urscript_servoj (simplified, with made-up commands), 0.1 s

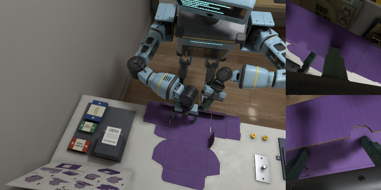R joints 114 20 -87 92 -101 90 -107, 532 -52 835, 8 0 -100, 1 100 0, 104. L joints 128 32 -105 131 -132 71 -64, 468 51 872, 56 -25 -79, -1 95 -31, 0. Torso joints 346. Base. Camera 1036 -83 1812, -52 -20 -83, -24 97 -7
right: servoj([1.9907, 0.3429, -1.5109, 1.6082, -1.7617, 1.5693, -1.8757])
right: rq_move(14)
left: servoj([2.2328, 0.5555, -1.8385, 2.2931, -2.3102, 1.2422, -1.1123])
left: rq_move(255)
set_torso([0.346])
set_base([0.000, 0.000, 0.0000])

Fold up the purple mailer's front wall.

right: servoj([1.9717, 0.3407, -1.5278, 1.6009, -1.7765, 1.5525, -1.8852])
right: rq_move(13)
left: servoj([2.2090, 0.5776, -1.8384, 2.2425, -2.3120, 1.1740, -1.1496])
